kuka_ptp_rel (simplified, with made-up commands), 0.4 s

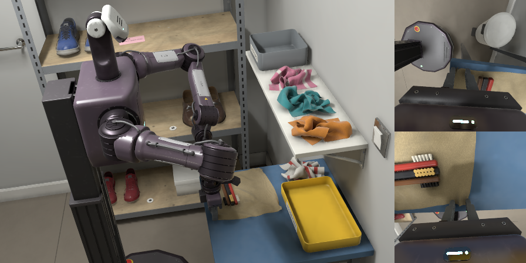R joints 89 32 -125 117 -58 -16 -12, 333 -125 13, 0 0 -100, 4 -100 0, 25. L joints 80 29 -114 113 -67 -19 84, 333 89 13, 0 0 -100, 100 4 0, 23. Torso joints 762. Base. Camera 240 -1318 1207, 4 82 -57, 99 -12 -9

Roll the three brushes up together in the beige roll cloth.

R: PTP_REL {A1 -0.08, A2 -0.09, A3 0.10, A4 -0.02, A5 0.09, A6 -0.06, A7 0.01}
R: GRIP(15.5)
L: PTP_REL {A1 0.13, A2 -0.01, A3 0.13, A4 -0.38, A5 -0.01, A6 0.17, A7 -0.38}
L: GRIP(13.7)
